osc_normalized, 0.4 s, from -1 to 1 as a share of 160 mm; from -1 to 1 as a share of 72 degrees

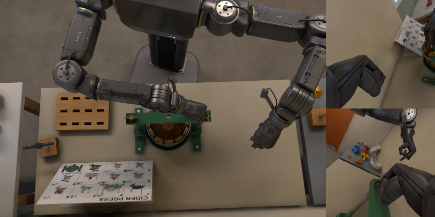R 365 224 1062, -6 33 -94, 8 94 33, 0, tips 18 37 67, 14 42 105, 5 37 62, -8 34 56, -19 32 50. L 432 399 1142, 9 -3 -99, -94 34 -10, 0, tips 18 -37 67, 15 -40 105, 5 -37 62, -8 -34 55, -19 -32 50. Base. Camera 591 137 2048, -20 -5 -98, -23 97 0

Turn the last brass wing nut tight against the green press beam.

[0.088, 0.200, -0.003, 0.000, 0.000, 0.000, 1.00, 0.000, 0.000, 0.000, 0.007, -0.022, -0.004, 0.000, 0.000, 0.000, 0.000, 0.000, 0.000, 0.000, 0.000, 0.000, 0.000, 0.000, 0.000, 0.000, 0.000, 0.000, 1.00, 0.000, 0.000, 0.000, 0.000, 0.000, 0.000, 0.000, 0.000, 0.000, 0.000, 0.000, 0.000, 0.000, 0.000, 0.000, 0.000, 0.000, 0.000]
